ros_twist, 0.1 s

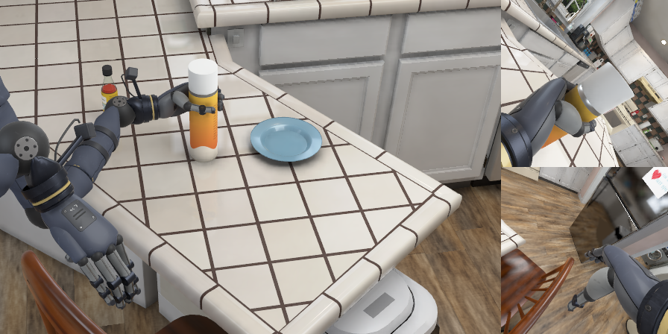R 590 22 360, 0 1 -100, 100 0 0, 96, tips 15 -12 123, 21 106 124, 4 106 125, -13 107 122, -28 104 102. L 315 699 163, 98 21 0, 21 -98 -1, 32, tips 16 -15 123, 21 -65 124, 5 -57 124, -13 -64 121, -27 -89 109. Camera 1185 -531 1226, -41 65 -64, 83 55 3

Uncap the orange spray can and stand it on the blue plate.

right_twist: {linear: {x: 0.006, y: 0.021, z: -0.020}, angular: {x: 0.39, y: 0.03, z: 0.09}}
right_gripper: {position: 0.096}
right_thumb: {thumb_x: 0.000, thumb_y: 0.000, thumb_z: 0.000}
right_index: {index_x: 0.000, index_y: 0.000, index_z: 0.000}
right_middle: {middle_x: 0.000, middle_y: 0.000, middle_z: 0.000}
right_ring: {ring_x: 0.000, ring_y: 0.000, ring_z: 0.000}
right_little: {little_x: 0.000, little_y: 0.000, little_z: 0.000}
left_twist: {linear: {x: 0.001, y: 0.001, z: 0.030}, angular: {x: 0.00, y: 0.00, z: 0.00}}
left_gripper: {position: 0.016}
left_thumb: {thumb_x: 0.000, thumb_y: 0.000, thumb_z: 0.000}
left_index: {index_x: 0.000, index_y: 0.000, index_z: 0.000}
left_middle: {middle_x: 0.000, middle_y: 0.000, middle_z: 0.000}
left_ring: {ring_x: 0.000, ring_y: 0.000, ring_z: 0.000}
left_little: {little_x: 0.000, little_y: 0.000, little_z: 0.000}
